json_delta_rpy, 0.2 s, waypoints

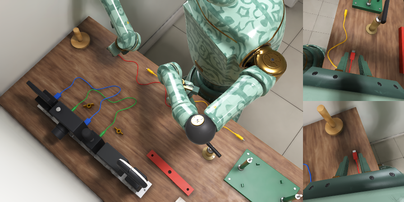R 422 -276 67, 14 -55 -82, -97 -23 -1, 31. L 309 160 64, -15 56 -81, 97 25 0, 31. Base. Camera 644 490 1268, -17 -35 -92, -85 52 -4

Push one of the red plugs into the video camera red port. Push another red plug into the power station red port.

{"right": {"position": {"x": 0.2, "y": -7.7, "z": -17.5}, "rotation": {"roll": 0.0, "pitch": 0.0, "yaw": 0.5}}, "left": {"position": {"x": 0.4, "y": 2.2, "z": -17.4}}, "base": {"forward": 0.1, "left": 0.0, "turn_left": 0.0}}
